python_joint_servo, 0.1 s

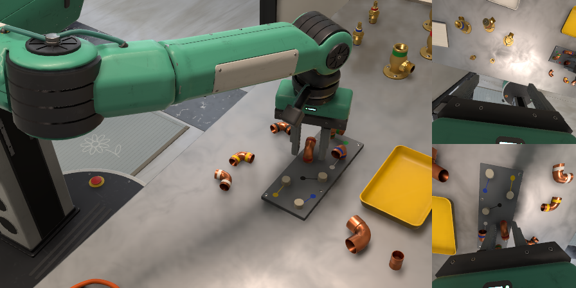R joints 92 4 -104 68 -83 78 140, 654 60 30, 0 1 -100, -97 -24 0, 33. L joints 117 56 -104 92 105 -97 36, 602 374 245, 0 0 -100, 0 -100 0, 110. Torso joints 591. Camera 904 -583 688, -41 60 -69, 85 52 -5
right.servo_j([1.612, 0.070, -1.808, 1.194, -1.441, 1.363, 2.435])
right.gripper.move(0.033)
left.servo_j([2.034, 0.973, -1.820, 1.609, 1.831, -1.697, 0.621])
left.gripper.move(0.110)
torso.move(0.591)

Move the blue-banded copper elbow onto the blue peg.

right.servo_j([1.619, 0.071, -1.804, 1.195, -1.436, 1.370, 2.435])
